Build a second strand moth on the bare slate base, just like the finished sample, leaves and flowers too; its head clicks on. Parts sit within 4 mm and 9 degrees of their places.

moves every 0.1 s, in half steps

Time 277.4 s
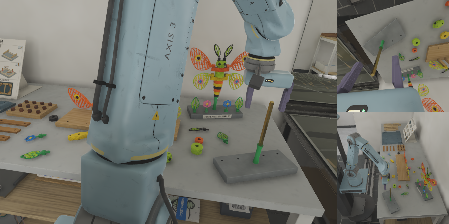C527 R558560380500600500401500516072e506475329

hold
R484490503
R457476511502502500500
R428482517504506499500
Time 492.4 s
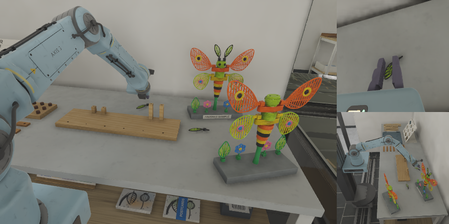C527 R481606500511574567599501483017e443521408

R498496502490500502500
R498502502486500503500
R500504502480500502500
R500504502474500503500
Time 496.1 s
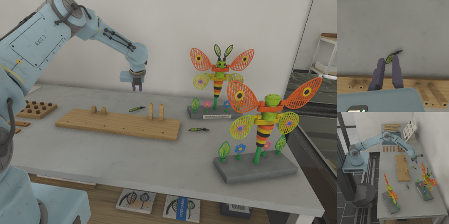C527 R473591490497592539600501506017e436513406

R491436467473446495500
R488452453474444493500
R486470442475444489500
R485486438477444486500
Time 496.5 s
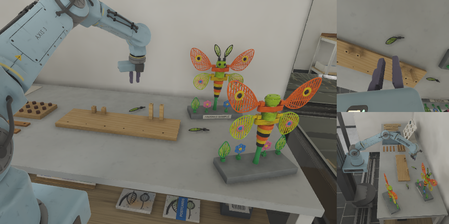C527 R471580481491598519589499546017e438506403

R484496442477444486500
R488500472481452486500
R491502506483456485500
R499506533484454483500
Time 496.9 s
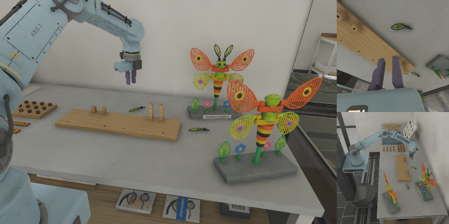C527 R468579474498600502565500576017e436506403

R506508548486452480500
R507518552489448478500
R507532552491446477500
R509548541493444475500
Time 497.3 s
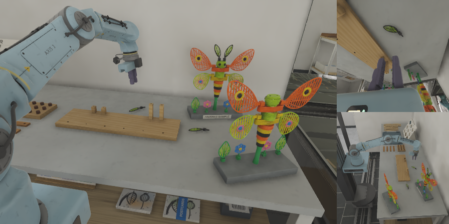C527 R470583485515599495531500595017e440525410

R508562531495444475500
R503570522499446474500
R503576514501448475500
R501572506502460481500
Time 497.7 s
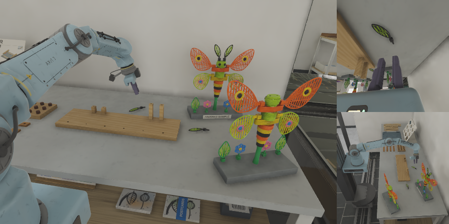C527 R471598490535594503490500600017e434533411

R501564504503474487500
R500542502503486493500
hold
hold
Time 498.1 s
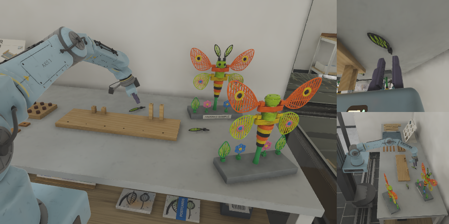C527 R471607490540591509478500598017e431534412

hold
R507520503
R515536503
R517540503
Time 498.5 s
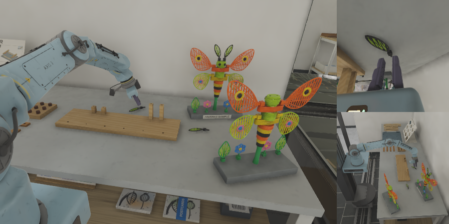C527 R473611491540591509478500598017e433538412

R513530503502498500496
R508518498
R503506495500500500500
hold
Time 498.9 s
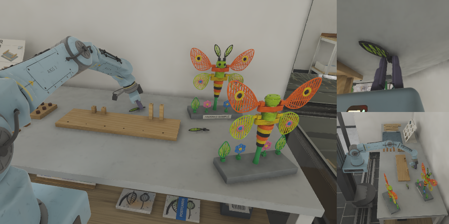C527 R475615491540591510477499597013e434541412

R500500500
R500500500500500500495
hold
R500498500
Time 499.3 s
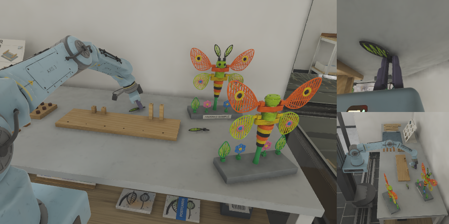C527 R475615491540591510478499597009e434540412

R500494500
R500486500
R500476500
R500472500
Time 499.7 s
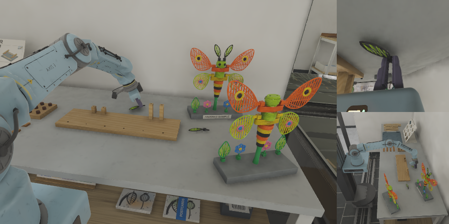C527 R475612491540591510478499597009e434538412

R500480500
hold
hold
B500498500
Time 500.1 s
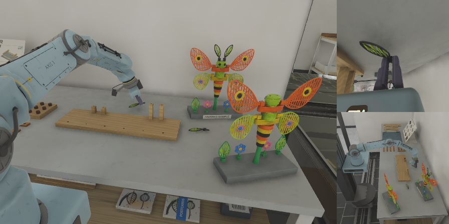C527 R475610491540591510478499597009e433536412

B500491500
B500477500
B500462500
B500453500
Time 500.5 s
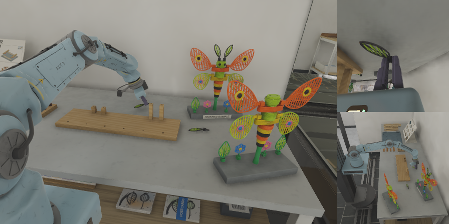C527 R484610489540591510478499597009e442536410

B500450500
B500455500
B500465500
B500480500
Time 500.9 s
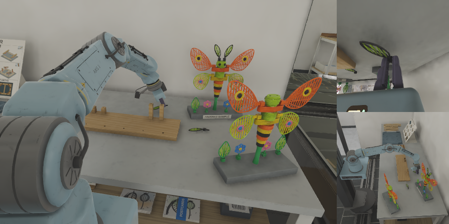C527 R504610486539591510478499597009e462536407

hold
hold
hold
hold
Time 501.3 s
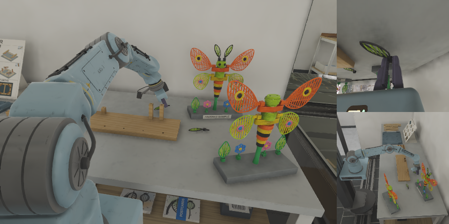C527 R504610486540591510477499597009e463536407

hold
hold
R500466500498496502500
R500428500498492509500
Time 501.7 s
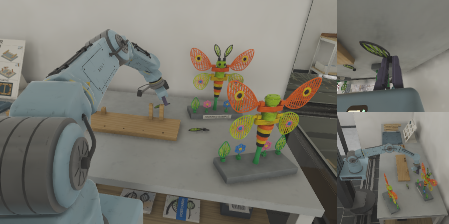C527 R505605486538592510475499597009e463534407

R501396494495484517500
R505386483491476526500
R515392456488468531500
R528410427485464534500
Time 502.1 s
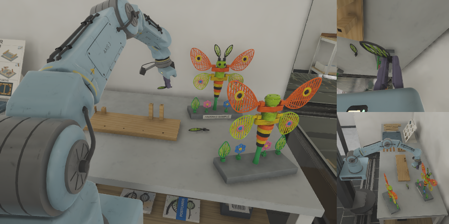C527 R507582479517598509456499590009e471514402

R537436402479460537500
R542460389475458536500
R547470382470458535500
R547472382468458533500
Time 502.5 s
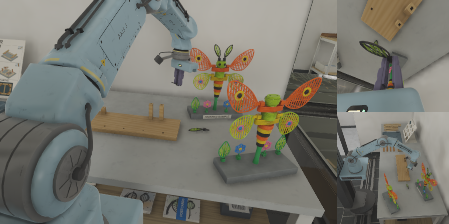C527 R516572455491599491431500572009e487497391

R545474384466458532500
R545474384463458528500
R549474384460456525500
R554472387458456523500
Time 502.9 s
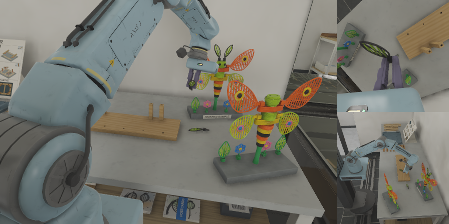C527 R526566430479589460411500546009e498493385

R559470392457458519500
R568466396456458513500
R579462406457460509500
R589460418457460507500
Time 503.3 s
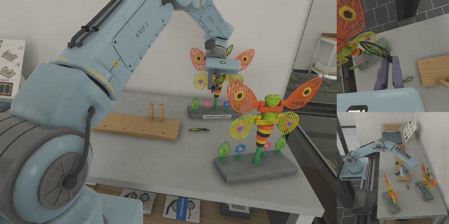C527 R542558408488570430401500517009e503494382

R601456428456460505500
R607454435457462501500
R612454440461466498500
R613458444464468495500
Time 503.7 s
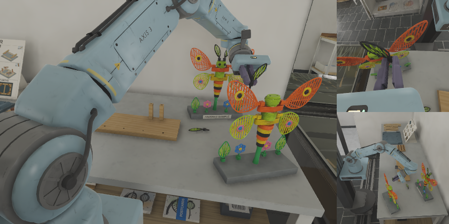C527 R565548394509547412401500490009e506498384

R596480451473474495500
R574500462481480496500
R543506479489488496500
hold
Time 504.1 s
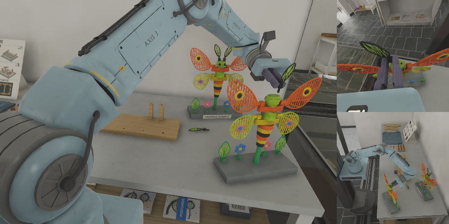C527 R578547388521536409402500478009e511501383

hold
hold
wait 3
R498500500
hold
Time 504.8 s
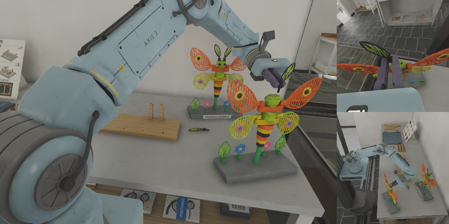C527 R578547388521536409403501478009e511501383

hold
hold
R502502502
R503504504
R502506502
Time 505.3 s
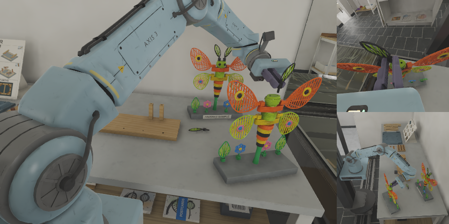C527 R578548388521536409403501478009e511502383

R502508500
R500512500
R500514500
R500510500
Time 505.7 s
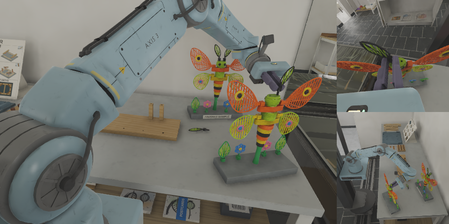C527 R578550388521536409403501478009e511503384

hold
hold
hold
R500506500
R500512500500500500506
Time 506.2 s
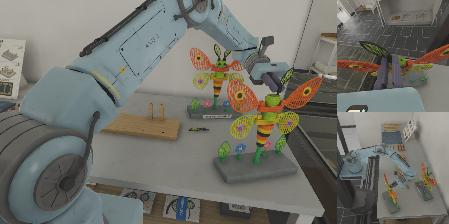C527 R578551388521536409403501478009e512503384

hold
R500502500
hold
hold
